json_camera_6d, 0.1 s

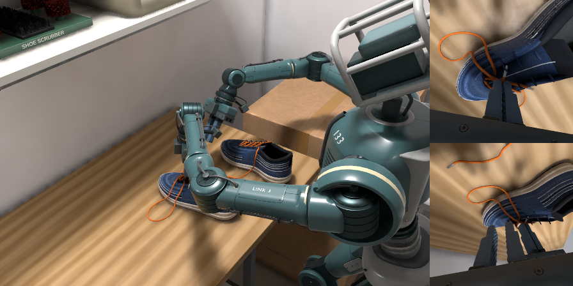R -22 -18 1359, -39 92 11, 62 35 -70, 14. L -85 90 1291, -9 84 54, 14 55 -82, 2. Base. Camera 919, -3 -82 -57
{"right": {"position": [-0.022, -0.018, 1.359], "rotation": [0.681, 0.208, 0.702, 0.620, 0.345, -0.704], "gripper": 0.014}, "left": {"position": [-0.085, 0.090, 1.291], "rotation": [0.986, 0.003, 0.166, 0.137, 0.549, -0.824], "gripper": 0.002}, "base": [0.000, 0.000, 0.000]}

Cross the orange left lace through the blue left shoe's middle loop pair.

{"right": {"position": [-0.022, -0.018, 1.359], "rotation": [0.681, 0.208, 0.702, 0.620, 0.345, -0.704], "gripper": 0.014}, "left": {"position": [-0.084, 0.092, 1.291], "rotation": [0.950, 0.040, 0.309, 0.242, 0.530, -0.813], "gripper": 0.000}, "base": [0.000, 0.000, 0.000]}
